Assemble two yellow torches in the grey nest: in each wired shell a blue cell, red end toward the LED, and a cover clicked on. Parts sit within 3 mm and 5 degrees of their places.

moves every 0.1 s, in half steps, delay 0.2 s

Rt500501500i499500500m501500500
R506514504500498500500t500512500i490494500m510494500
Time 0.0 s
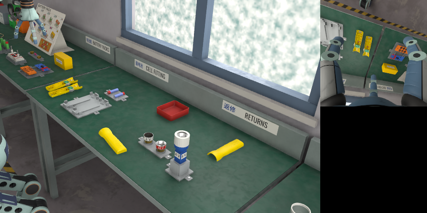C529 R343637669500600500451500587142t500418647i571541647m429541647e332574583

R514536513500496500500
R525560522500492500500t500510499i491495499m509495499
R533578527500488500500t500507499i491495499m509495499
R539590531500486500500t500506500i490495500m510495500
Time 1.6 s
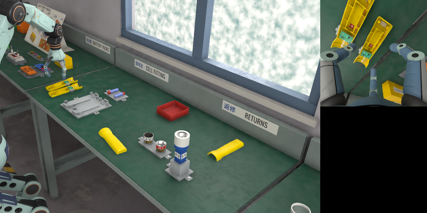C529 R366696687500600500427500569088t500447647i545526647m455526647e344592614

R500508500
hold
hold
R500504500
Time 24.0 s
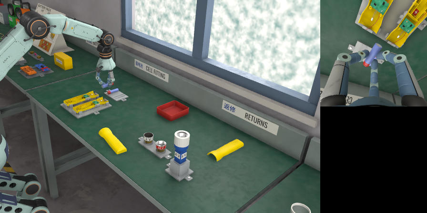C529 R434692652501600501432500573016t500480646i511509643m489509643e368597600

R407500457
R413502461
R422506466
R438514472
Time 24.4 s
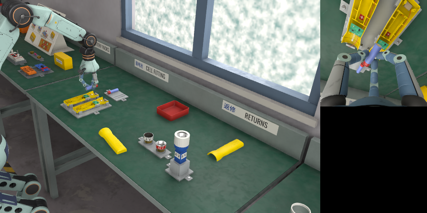C529 R414692643501600501432500573016t500480646i511509643m489509643e356585592

R454520479
R470524487501502502500
R486526493
R495522498500500500500
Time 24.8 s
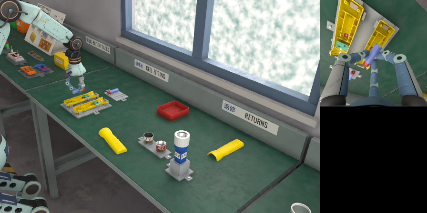C529 R401695638501600501432500574016t500480646i511509643m489509643e351581589

R500516500
R500510500
R500506500
hold
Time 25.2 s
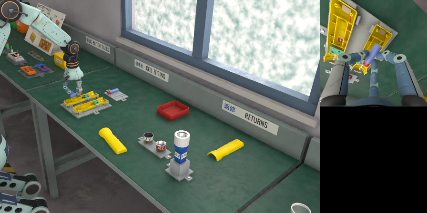C529 R400700637501600501433500574016t500480646i511509643m489509643e352582590

R500500500
hold
hold
R500508500502500499500
R502516499501500497500
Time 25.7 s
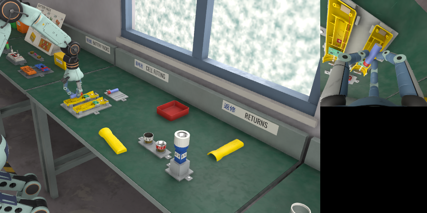C529 R400700637501600501433500574016t500480646i511509643m489509643e352582590

R502516499501500497500
R500512500
R500510500
R500508500
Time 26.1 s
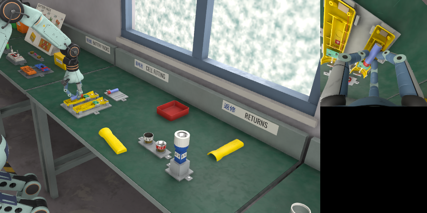C529 R400703637502600502433500574016t500480646i511509643m489509643e353583591

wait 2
R500500500
R500498500t500505498i499497499m500497499
Rt500499500i506501502m494501502
R500494500t500495501i511504503m489504503
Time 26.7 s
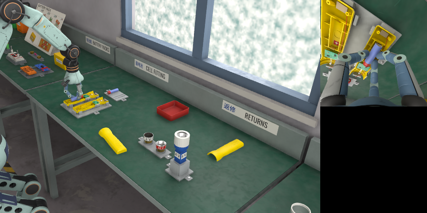C529 R400704637502600502433500574016t500480646i511509644m489509643e353583591

R500480500t500494501i511504503m489504503
R503468497499500503500t500495500i510504502m492503502
R512474486497498503500t500498500i504501501m497501501
R521486478495498504500i501500500
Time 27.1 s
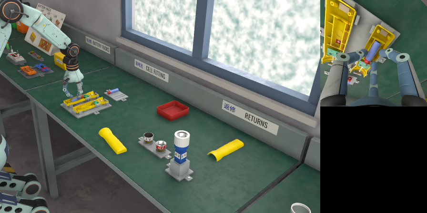C529 R400700637502600502433500574035t500474647i522513647m478513646e352582589

R515494485i499500500
hold
hold
hold
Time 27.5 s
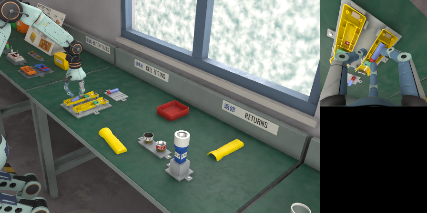C529 R403698634500600500432500573037t500474647i523513647m477513647e352582589

R500506500
R500512500
R500514500
R500512500
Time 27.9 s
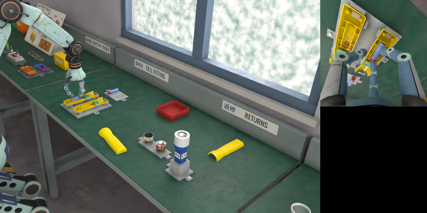C529 R403699634500600500432500573037t500474647i523513647m477513647e353582589

R500512500
R500514500
R500512500
Rm500501500
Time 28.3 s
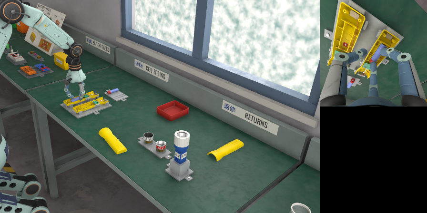C529 R403702634500600500432500573036t500474647i523513647m478513647e354583590

R500506500
R500506500
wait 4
Ri501500501
hold
hold
Rm499501501
R500502500t500495500i506503501m495504501
R500486500m494504501
R500468500i507503501m493504501
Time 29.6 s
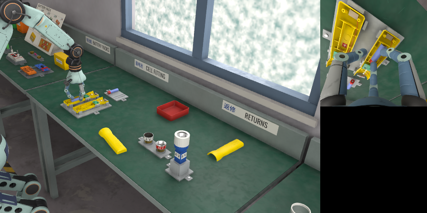C529 R403702634500600500432500573036t500473647i522513646m478513646e354583590

R504460505t500499500i502501500m497501500
R514464512m500499500
R526474526i499500500
R537482536
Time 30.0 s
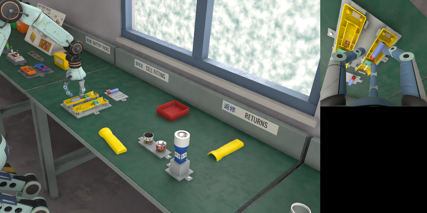C529 R404696635500600500432500573048t500469647i528516647m472517647e352582588

R552490549
R563494560
R570500566
R573502569
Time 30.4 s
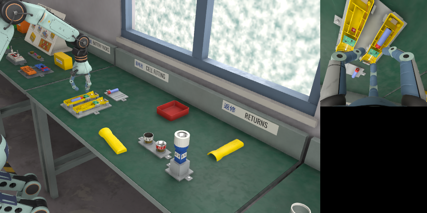C529 R413692644500600500432500573047t500469647i527516647m473515647e359588595

R572502567
R570502566
R563504560501502497500
R555508552
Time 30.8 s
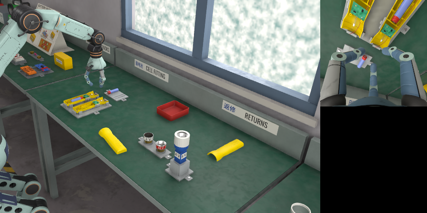C529 R429692659499600500432500573047t500469647i527516647m473515647e370602606

R544516542
R533524531
R519528520
R511528510
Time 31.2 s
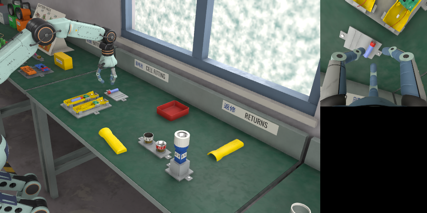C529 R440694669500600500433500574047t500469647i527516647m473515647e378617613

R504522505
R501516502
R500510500
R499506498
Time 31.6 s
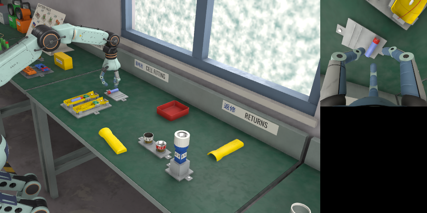C529 R443700671500600500433500574047t500469647i527516647m473515647e379621615

R499504498
hold
hold
R500514500
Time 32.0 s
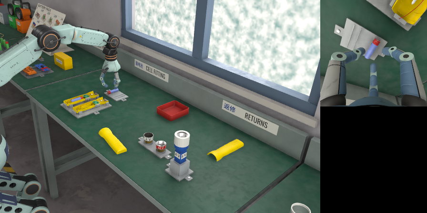C529 R442701671500600500433500574047t500469647i527516647m473515647e379621615

R500528500500498500500
R500530500
R500522500
R500516500
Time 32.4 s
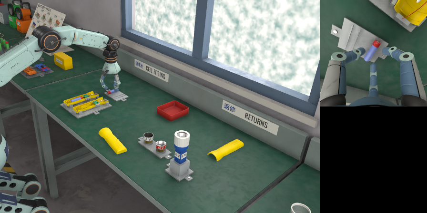C529 R442706671500600500432500573047t500469647i527516647m473515647e380622615

R499512498
R500508500
R500504500
hold
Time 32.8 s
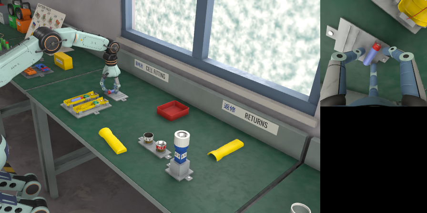C529 R442708671500600500432500573047t500469647i527516647m473515647e380623616

hold
Rt500506500i494496500m507497500
Rt500513500i489493500m512494500
Rt500513500i488493500m512493500
Rt500503499i496498498m504497498
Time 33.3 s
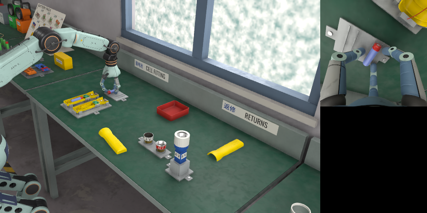C529 R442709671500600500432500573040t500472647i525514647m476514647e380623616

Rt500505497i492496496m508495496
Rt500509496i489493494m511493494
Rt500511496i489493495m511493495
Rm509493495
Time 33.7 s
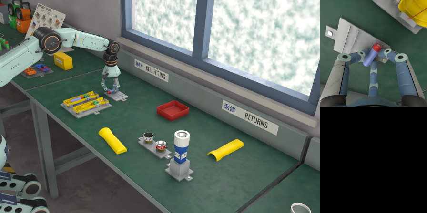C529 R442709671500600500432500573021t500479646i515510645m485510646e380623616

Rm506494496
Ri495494497m505493497
Rt500511495i496494497m504493497
R500496500
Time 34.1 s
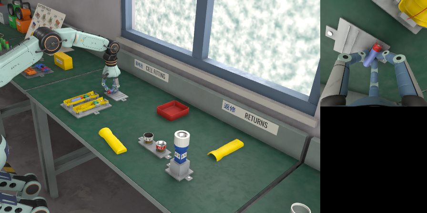C529 R442709671500600500432500573015t500480646i511509644m490509644e380623616

R500476500
R500456500
R498446494500502500500
R494448487500510500500i497493497m503492497
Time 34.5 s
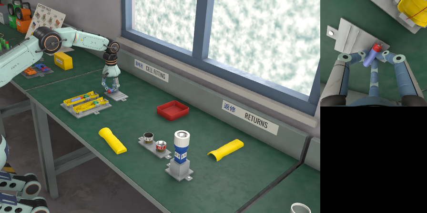C529 R442705671500600500432500573015t500480646i511509644m490509644e379621615

R488456477499528503500
R485462471499548503500t500510496i494494497m506494496
R485474465500560500500
R484484463500566500500
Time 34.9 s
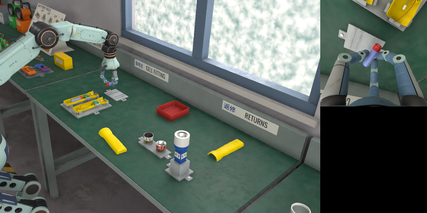C529 R440695668500600500444500583015t500480646i511508644m490508644e376613611

R482490464498568501500
R483494466498566501500
R484498468501566502500
R485500470501568502500
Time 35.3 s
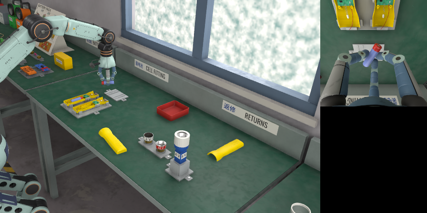C529 R437692660500600499490501600014t500480647i509509644m490508644e373605606

R485500470498566501500
R485498471498566501500
R485498471498568501500
R487500471500568500500
